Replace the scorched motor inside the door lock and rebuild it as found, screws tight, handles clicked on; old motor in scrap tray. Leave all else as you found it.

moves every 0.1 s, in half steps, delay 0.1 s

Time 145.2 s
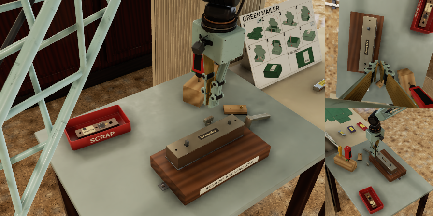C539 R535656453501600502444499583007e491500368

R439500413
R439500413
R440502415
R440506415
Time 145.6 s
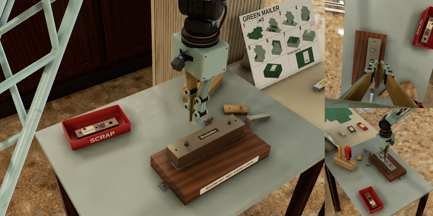C539 R522656434501600502444499583007e484487358

R449518428
R466530453
R482530476
R493518493
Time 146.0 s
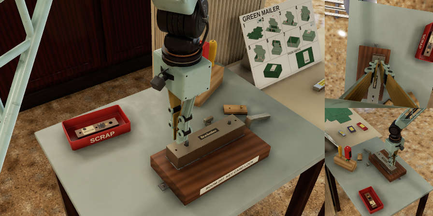C539 R511660419501600501444499583007e479481353

hold
R500502500
hold
R500500500
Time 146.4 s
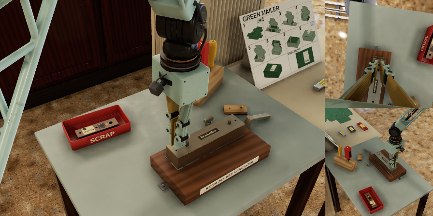C539 R510662418500600500444500583007e480483355

hold
hold
hold
R497502499
R495504496
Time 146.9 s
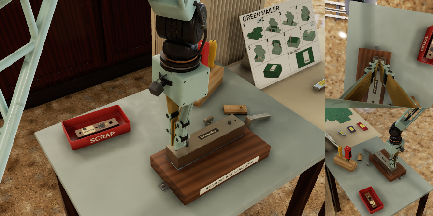C539 R510662418500600500444500583007e480482354

R496504498
R499506498
R500510500
R500514500
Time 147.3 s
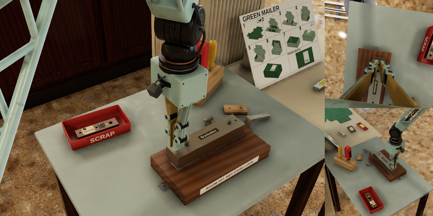C539 R509663417500600500444500583007e480483355

R500510500
hold
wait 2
R500506500
R500510500
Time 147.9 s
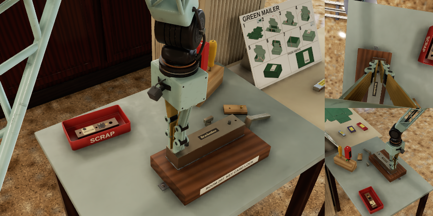C539 R509665417500600500444500583007e480484356

hold
hold
hold
R500500500502500499514
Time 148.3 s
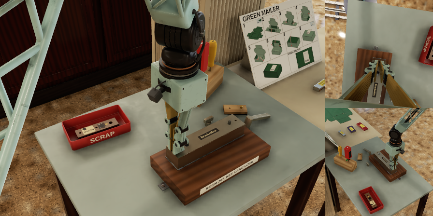C539 R509666417500600500444500583007e481485357

hold
hold
hold
hold
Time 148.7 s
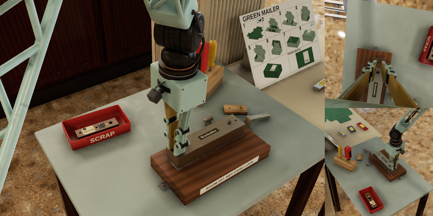C539 R509666417500600500444500583022e480484356

hold
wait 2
R500488500
R502474503
R516452520
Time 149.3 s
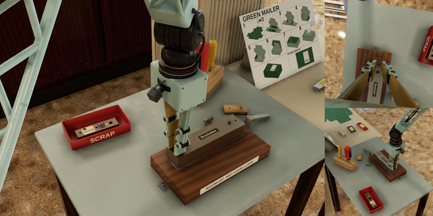C539 R509665417500600500444500583021e480484356

R534440540
R554454562
R567480578
R575500587
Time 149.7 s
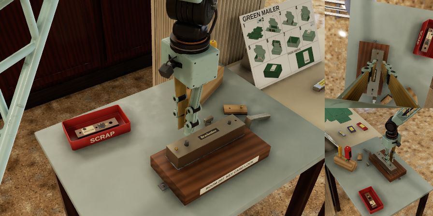C539 R518654427500600500444500583022e481482354

R578500587
R579500589
R577504588
R577504588503502498500
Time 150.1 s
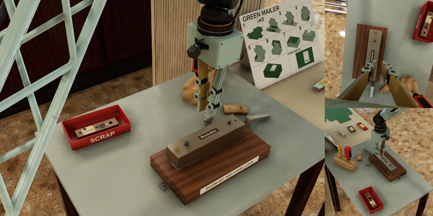C539 R534654445499600499444501583021e490495363

R577504588
R577504588
R577502588
R577504588
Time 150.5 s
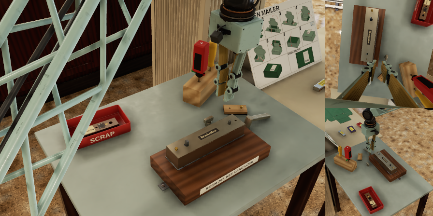C539 R549654464499600498445501583022e499511373

R577508588
R570522583
R564540573
R545570552
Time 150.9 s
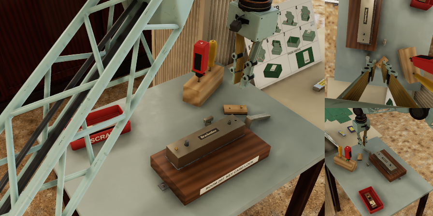C539 R564656481499600498445501583022e507534384

R526598528
R511604512
R504590507
R501556502
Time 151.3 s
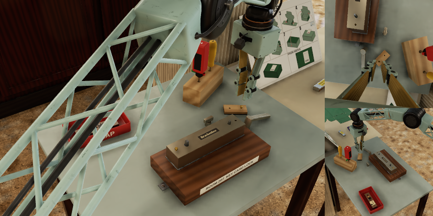C539 R569675487499600499445501583021e512554390

R500526500
hold
hold
hold
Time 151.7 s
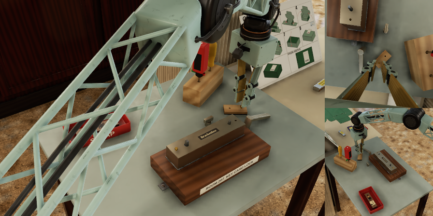C539 R569680487500600500445500583021e513556391

hold
R499508503
R498516501
R498524501
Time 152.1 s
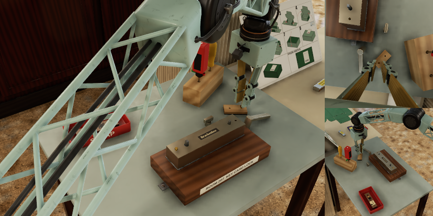C539 R569681487500600500445500583022e513556391

R500524500
R500516500
hold
R500498500
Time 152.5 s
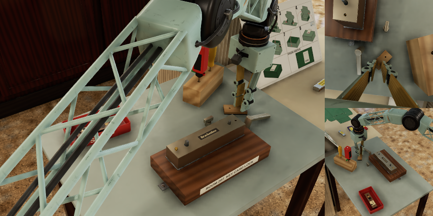C539 R569685487500600500445500583021e513559392

hold
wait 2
R500500500500500500478
hold
hold
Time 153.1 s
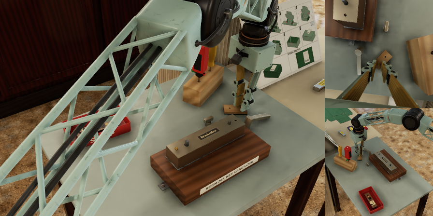C539 R569685487500600500445500583022e513558392

hold
hold
hold
R500492500
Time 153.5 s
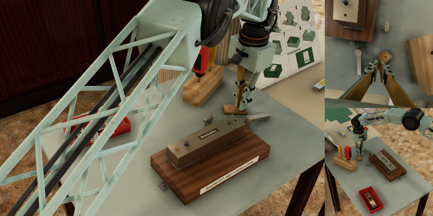C539 R569685487500600500445500583008e513558392

R500476500
R500452500
R500428500
R497410492
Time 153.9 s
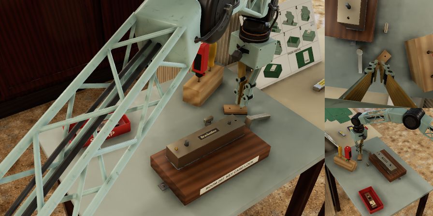C539 R569680487500600501445500583007e512555391

R493406478
R486422454
R476450429
R470476412
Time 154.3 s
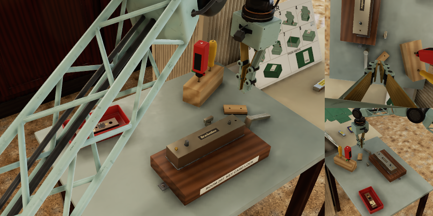C539 R568662482501600501445500583007e510539385

R467492404
R467498404
R468502406
R473508417
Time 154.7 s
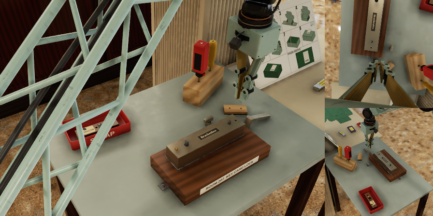C539 R561659463501600502445499583007e506516374

R481514440
R489518466
R495512486
hold
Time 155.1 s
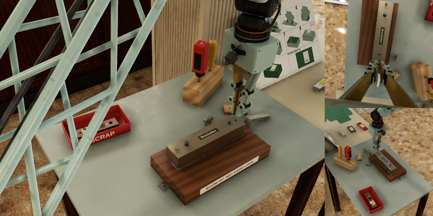C539 R557661450501600501445499583007e504508367

R500500500
hold
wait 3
R496502498
R493504497
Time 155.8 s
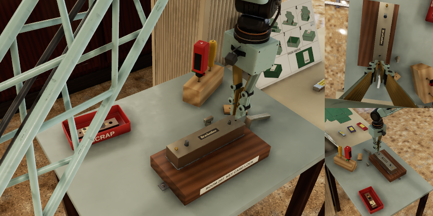C539 R556662449500600500445500583007e504508368

R494506499
R497506499
R500510500
R500514500
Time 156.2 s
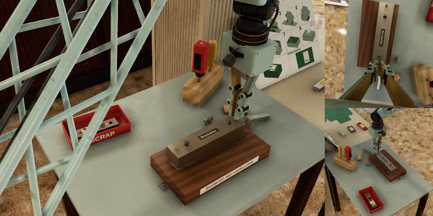C539 R555663449500600500445500583007e504508368

hold
R500504500
hold
hold
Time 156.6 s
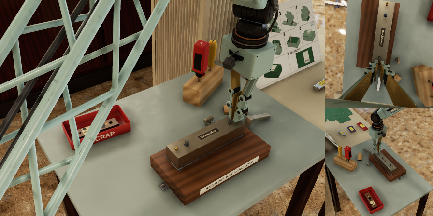C539 R555665449500600500445500583007e504510369

R502504499
R502508499
R502508499
hold
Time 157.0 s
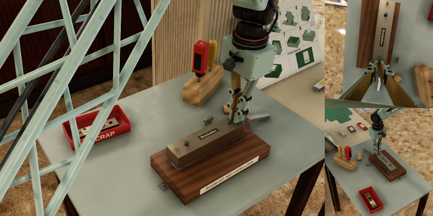C539 R556666448500600500445500583007e505510369

R500500500
hold
R500500500500498500515
hold
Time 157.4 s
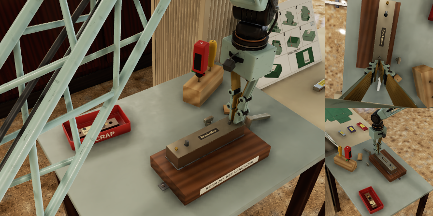C539 R556666448500600500445500583007e505510369

R500500500500500500500
hold
hold
hold
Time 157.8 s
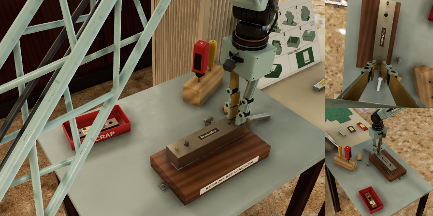C539 R556666448500600500444500583022e505510369

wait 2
R500492500500500500540
R498482504500500500540
R485458520504498495540
R470442542506496491540
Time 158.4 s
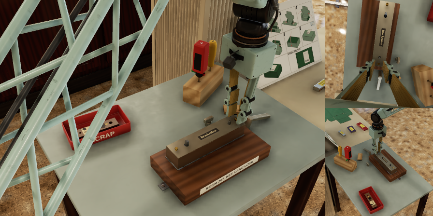C539 R555663449501600500444500583038e504509369

R450452565507496488531
R441480584507496488500
R432500592509496489500
R432500592511496488500
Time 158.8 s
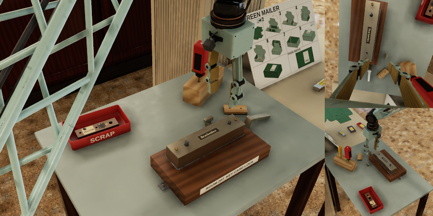C539 R545656464508600506442500581076e494505371

R433500591511496488500
R433502594509494489500
R432504592511494488500
R435508590511494488500
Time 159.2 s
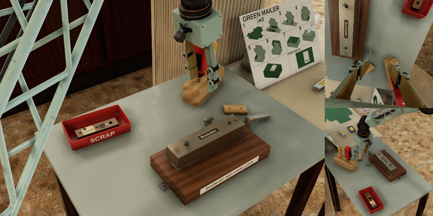C539 R530655483516598512439501579076e482508379

R447522572510496491500
R464534551509496492500
R482530524
R494510509
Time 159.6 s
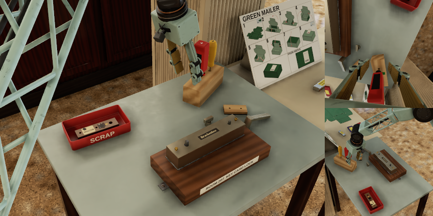C539 R520660497523596517437501577076e473515387

R500502500504500499500
hold
hold
hold
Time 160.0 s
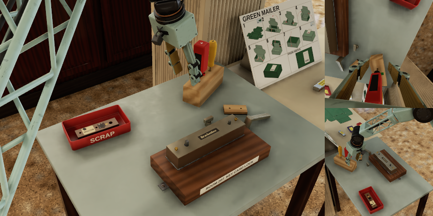C539 R520661497523595519437500577076e472515387

R513506508500494500500
R526512516500488500500
R533520524
R531518525
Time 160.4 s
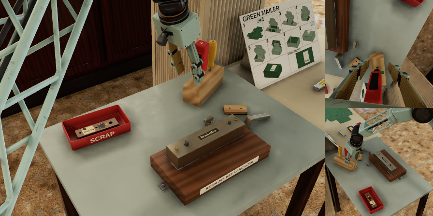C539 R523663500522596520433500574076e474517388

R525514522
R518510517
R510504508
hold
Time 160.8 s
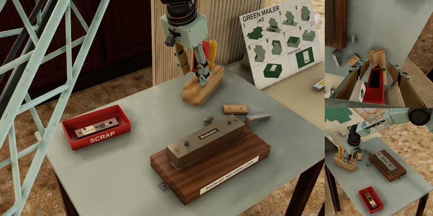C539 R528665504522596519433500574076e478523391

hold
hold
R498500501500500500469
hold
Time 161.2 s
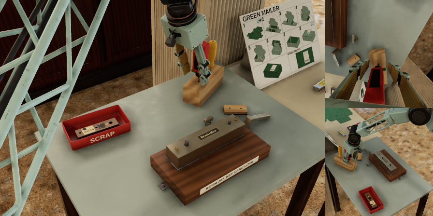C539 R528665504522595520433500574076e478523391

R500500500
hold
hold
hold
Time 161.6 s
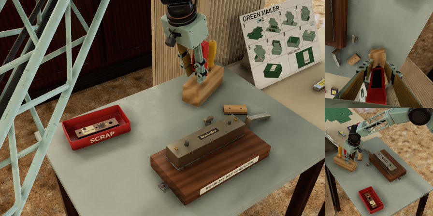C539 R528665504522595520433500574045e478523391

hold
hold
R500500500500500500531
hold
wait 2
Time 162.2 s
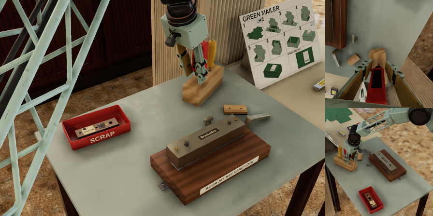C539 R528665504522595520433500574058e478523391

hold
hold
R502492503500494500500
R508476509500486500500
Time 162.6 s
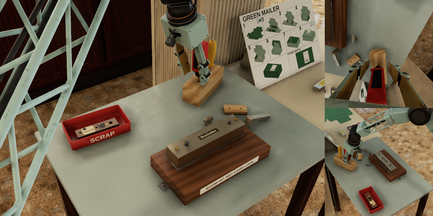C539 R528665504522595520433500574076e478523391

R513462513500480500500
R516460516500478500500
R517468518500480500500
R516478516501484502500
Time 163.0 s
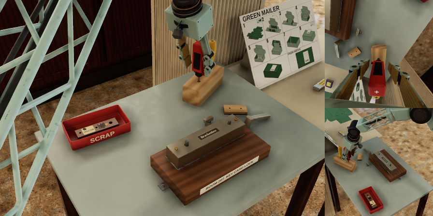C539 R531658507519595523423501563076e480522389

R509488510501488502500
hold
hold
hold
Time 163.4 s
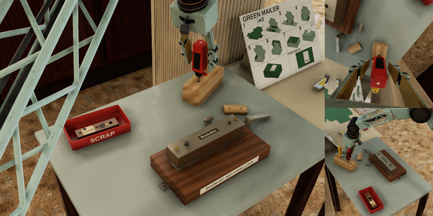C539 R532656509517596524418500558076e482522389

R500498500
hold
R500500500500500500460
R500500500500500500460
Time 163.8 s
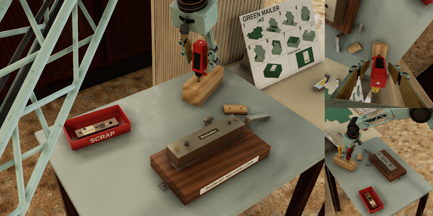C539 R533655509517595524418500558076e482522389

R500500500500500500460
R500500500500500500460
R500500500500500500460
R500502500500500500490
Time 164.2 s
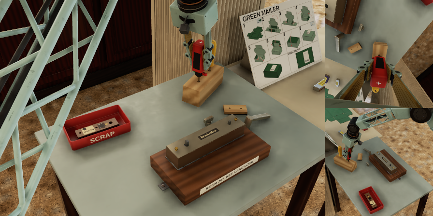C539 R533655509517595524418500558041e482522389

R500502500500500500490
R500502500500500500490
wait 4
R500486500
R500468500
R500444500
